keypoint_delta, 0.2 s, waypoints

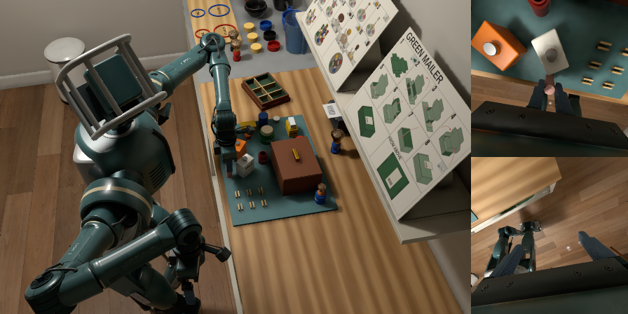R -144 1123 665, 0 100 0, -4 0 -100, 110. L -73 1329 1216, 1 100 0, 17 0 -99, 19. Base. Camera 2242, -3 73 69, 100 4 0

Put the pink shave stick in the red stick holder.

R500500500 L500489500497500518503500482 B500500500
